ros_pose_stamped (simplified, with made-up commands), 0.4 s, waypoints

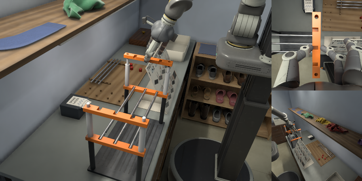R 470 311 381, 37 -2 -93, -6 -100 0, 22, tips 0 -24 175, 30 95 176, 0 21 178, -30 100 175. Base. Camera 262 1267 820, 22 -81 -54, -95 -30 5
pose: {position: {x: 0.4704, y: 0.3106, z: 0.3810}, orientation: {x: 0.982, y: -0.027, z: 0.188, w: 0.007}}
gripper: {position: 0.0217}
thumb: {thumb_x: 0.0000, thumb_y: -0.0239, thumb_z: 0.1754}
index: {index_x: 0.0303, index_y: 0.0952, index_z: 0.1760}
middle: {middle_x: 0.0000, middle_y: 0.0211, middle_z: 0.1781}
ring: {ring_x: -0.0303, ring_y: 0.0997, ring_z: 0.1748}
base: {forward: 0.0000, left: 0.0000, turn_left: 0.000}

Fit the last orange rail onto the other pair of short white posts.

pose: {position: {x: 0.4705, y: 0.3109, z: 0.3685}, orientation: {x: 0.982, y: -0.027, z: 0.184, w: 0.006}}
gripper: {position: 0.0061}
thumb: {thumb_x: 0.0000, thumb_y: -0.0186, thumb_z: 0.1734}
index: {index_x: 0.0303, index_y: 0.0942, index_z: 0.1760}
middle: {middle_x: 0.0000, middle_y: 0.0133, middle_z: 0.1757}
ring: {ring_x: -0.0303, ring_y: 0.0994, ring_z: 0.1749}
